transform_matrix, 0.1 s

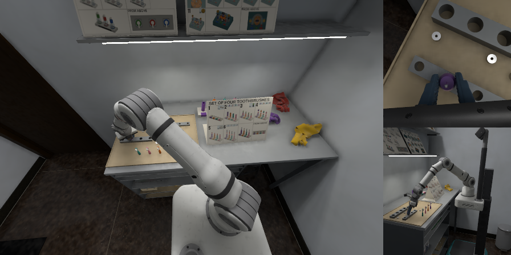R 525 525 52, 33 20 -92, 52 -85 0, 28. Base. Camera 0 146 759, 63 -4 -77, -7 -100 0
matrix: 0.786 0.521 0.333 0.525 0.480 -0.853 0.204 0.525 0.390 -0.001 -0.921 0.052; gripper: 0.028
base: 0.000 0.000 0.000

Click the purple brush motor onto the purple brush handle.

matrix: 0.790 0.514 0.334 0.528 0.473 -0.858 0.201 0.517 0.390 -0.001 -0.921 0.081; gripper: 0.000
